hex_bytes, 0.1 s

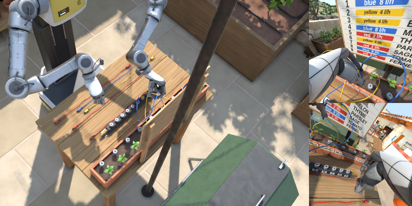R -118 1506 801, 8 99 -7, 44 -9 -89, 13, tips 16 30 122, 18 72 123, 7 47 80, -11 44 71. L 169 1455 802, -2 83 -56, -100 0 4, 0, tips 18 -41 122, 19 -64 124, 7 -49 67, -11 -46 60. Base. Camera 1708, 10 88 47, 99 -11 0

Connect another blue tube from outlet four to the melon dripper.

7607FD85D7FC7197B8DF380080080080080080080080080080080080085584D88980F7F97EFFFF8007D97F380C8267F3800800800800800800800800800
